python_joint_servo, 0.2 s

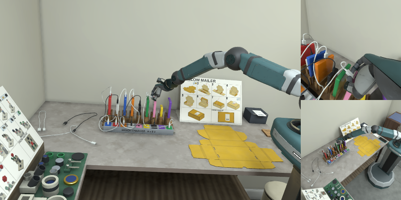R joints 54 72 54 9 36, 554 -632 171, 43 1 -90, 13 -99 5, 1, tips 18 35 107, 18 59 108, 7 45 63. Torso joints 767. Base. Camera 695 742 707, -9 -93 -37, -99 6 10
arm.servo_j([0.947, 1.248, 0.936, 0.151, 0.634])
arm.gripper.move(0.001)
arm.move_thumb(0.018, 0.035, 0.107)
arm.move_index(0.018, 0.059, 0.108)
arm.move_middle(0.007, 0.045, 0.063)
torso.move(0.767)
base.move(0.000, 0.000, 0.000)

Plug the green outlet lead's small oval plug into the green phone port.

arm.servo_j([0.936, 1.216, 1.011, 0.114, 0.625])
arm.gripper.move(0.000)
arm.move_thumb(0.019, 0.039, 0.106)
arm.move_index(0.019, 0.055, 0.107)
arm.move_middle(0.007, 0.044, 0.066)
